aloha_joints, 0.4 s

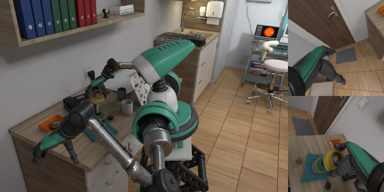R joints 95 71 -64 131 -102 77 -139, 454 -174 255, 0 1 -100, 94 35 1, 82, tips 15 -1 125, 24 95 126, 6 96 125, -10 43 56, -22 42 51. L joints -48 74 105 113 95 -98 8, 354 479 373, 0 0 -100, -100 0 0, 96, tips 15 12 123, 21 -106 124, 4 -106 125, -13 -107 122, -28 -104 102. Torso joints 191. Base. Camera 4 1020 914, 12 -88 -46, -99 -15 3
[-0.845, 1.300, 1.835, 1.969, 1.660, -1.704, 0.138, 1.00, 0.015, 0.012, 0.123, 0.021, -0.106, 0.124, 0.004, -0.106, 0.125, -0.013, -0.107, 0.122, -0.028, -0.104, 0.102, 1.650, 1.236, -1.123, 2.293, -1.788, 1.348, -2.431, 0.85, 0.015, -0.001, 0.125, 0.024, 0.095, 0.126, 0.006, 0.096, 0.125, -0.010, 0.043, 0.056, -0.022, 0.042, 0.051, 0.191, 0.000, 0.000, 0.000]

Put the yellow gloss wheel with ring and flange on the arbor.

[-0.844, 1.299, 1.835, 1.970, 1.661, -1.704, 0.137, 1.00, 0.015, 0.012, 0.123, 0.021, -0.106, 0.124, 0.004, -0.106, 0.125, -0.013, -0.107, 0.122, -0.028, -0.104, 0.102, 1.601, 1.251, -1.150, 2.312, -1.847, 1.299, -2.419, 0.70, 0.016, 0.026, 0.125, 0.023, 0.081, 0.127, 0.006, 0.081, 0.124, -0.011, 0.044, 0.055, -0.022, 0.042, 0.051, 0.192, 0.000, 0.000, 0.000]
